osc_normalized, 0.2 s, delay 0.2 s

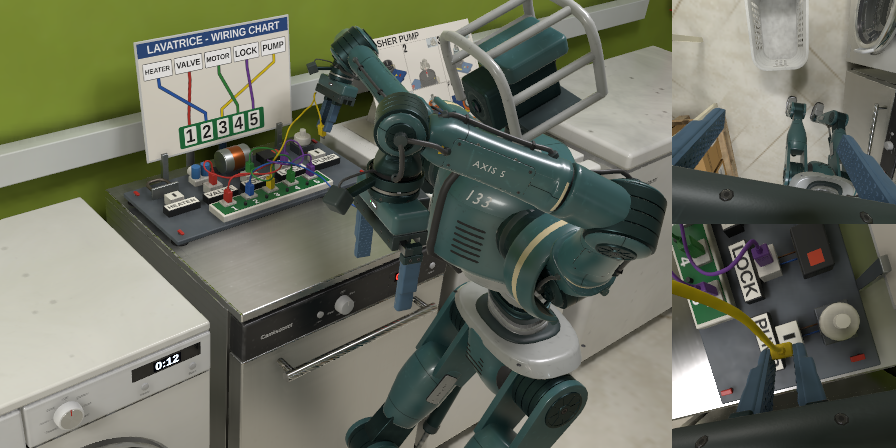R 43 -758 116, 33 14 -93, 20 -98 -7, 19. L 418 295 446, 0 0 -100, 0 -100 0, 110. Base. Camera 871 1093 1081, -37 -77 -53, -92 39 8

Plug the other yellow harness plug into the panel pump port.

[0.010, 0.003, -0.016, -0.017, -0.060, 0.032, 1.00, 0.000, 0.000, 0.000, 0.000, 0.000, 0.000, -1.00, 0.000, 0.000, 0.000]
